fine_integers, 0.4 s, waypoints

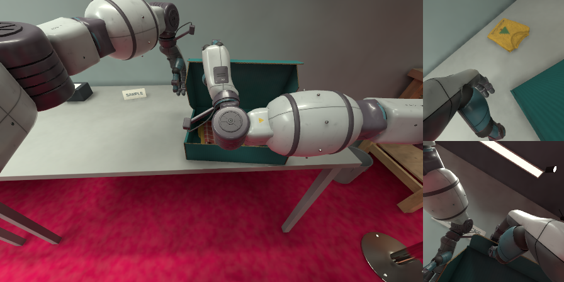R 778 -48 335, 99 3 -16, 16 0 99, 0, tips 21 48 153, 30 66 154, 6 66 154. L 934 73 176, -53 7 -84, -83 12 54, 86, tips 21 -5 153, 30 -112 155, 6 -111 155. Base. Head -5 42. Camera 248 -7 489, 74 -7 -67, -9 -100 0
77785,-4784,33476,13166,13505,11565,0,2142,4813,15294,3043,6589,15393,616,6607,15372,93393,7290,17612,17689,-20411,-5849,8628,2098,-463,15267,3000,-11173,15474,602,-11090,15480,0,0,0,-886,7340

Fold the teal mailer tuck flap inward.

80927,-5395,35416,13746,14084,11125,0,2329,6886,14506,2905,5369,14941,588,5983,15049,93388,7284,17620,17689,-20412,-5848,8670,2103,-522,15250,2993,-11238,15484,605,-11109,15482,9,5,1,-904,7322
